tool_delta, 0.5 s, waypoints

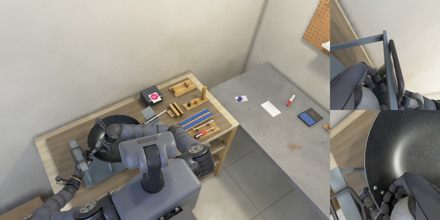R -362 1300 723, -68 50 -54, 9 79 61, 0, tips 18 36 106, 19 55 108, 6 43 67, -10 40 60, -21 40 54. L -366 1303 724, 78 -38 50, 43 -25 -86, 0, tips 18 -37 107, 19 -54 108, 7 -44 66, -10 -42 58, -22 -41 53. Base. Camera 1478, 1 78 62, 100 -2 0

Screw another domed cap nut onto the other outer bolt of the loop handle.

R499499501501498578500t500505498i501495497m500501496r500501497l500501498 L500500501500500500501t500497499i500503498m500500500r500500501l500500500
